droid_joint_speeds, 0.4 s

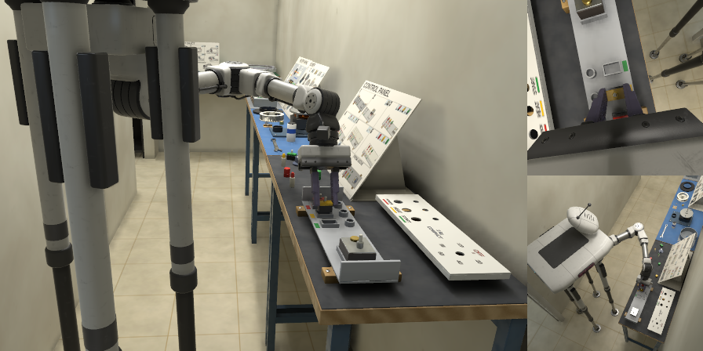R joints 11 92 93 121 76 62 31, 275 -429 57, -44 -17 -88, -36 93 0, 29. Torso joints 606. Base. Camera -611 -528 405, 91 25 -32, 27 -96 3

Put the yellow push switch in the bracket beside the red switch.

[0.00, -0.03, 0.06, 0.00, 0.06, -0.04, 0.00, 1.00, 0.000, 0.000, 0.000, 0.000]
